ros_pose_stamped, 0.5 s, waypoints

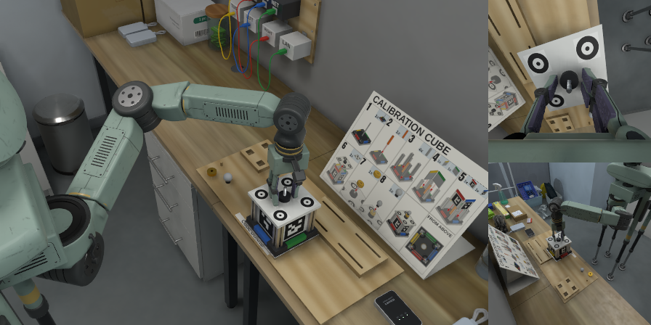R 736 -27 155, 0 0 -100, -97 26 0, 42. Base. Camera 250 -649 985, 37 63 -68, 86 -50 1
pose: {position: {x: 0.7356, y: -0.0267, z: 0.1547}, orientation: {x: 0.610, y: -0.792, z: 0.000, w: 0.000}}
gripper: {position: 0.0422}
base: {forward: 0.0000, left: 0.0000, turn_left: 0.000}

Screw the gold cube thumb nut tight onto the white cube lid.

pose: {position: {x: 0.7317, y: -0.0096, z: 0.1929}, orientation: {x: 0.657, y: -0.754, z: 0.000, w: 0.000}}
